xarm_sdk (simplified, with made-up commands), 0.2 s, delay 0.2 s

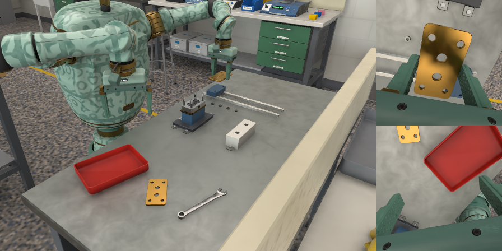R 454 -241 214, 1 0 -100, -67 -75 0, 110. L 424 289 157, -1 -1 -100, -100 -4 1, 58. Base. Camera 1075 -732 629, -54 67 -51, 78 63 0
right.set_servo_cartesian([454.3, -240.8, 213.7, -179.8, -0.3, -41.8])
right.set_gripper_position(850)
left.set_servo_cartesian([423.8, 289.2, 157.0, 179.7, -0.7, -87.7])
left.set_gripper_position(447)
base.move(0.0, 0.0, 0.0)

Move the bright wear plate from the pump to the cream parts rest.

right.set_servo_cartesian([454.2, -241.0, 213.7, -179.8, -0.4, -41.8])
left.set_servo_cartesian([430.3, 366.8, 123.1, 179.7, -0.4, -87.6])
left.set_gripper_position(369)
base.move(0.1, 0.2, 0.0)
